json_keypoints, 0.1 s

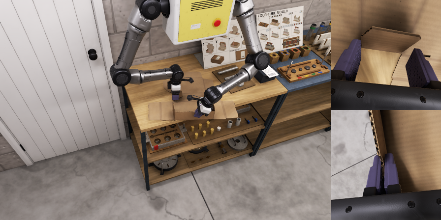R -225 40 50, 12 37 -92, 95 -30 1, 3. L -12 97 38, -1 0 -100, -96 29 1, 70. Base. Camera -1050 548 1153, 62 -23 -75, -34 -94 1
{"right": {"points": [-239.9, -4.1, 160.3, -236.3, 43.9, 49.8, -214.5, 37.1, 49.9]}, "left": {"points": [-11.9, 97.1, 158.3, -55.4, 110.4, 38.5, 30.4, 84.3, 38.0]}, "base": [0.0, 0.0, 0.000]}

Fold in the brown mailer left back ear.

{"right": {"points": [-239.5, -4.4, 159.8, -235.1, 43.6, 49.5, -216.0, 37.7, 49.5]}, "left": {"points": [-9.2, 104.5, 157.0, -64.2, 121.5, 37.3, 44.9, 88.5, 36.7]}, "base": [0.0, 0.2, 0.000]}
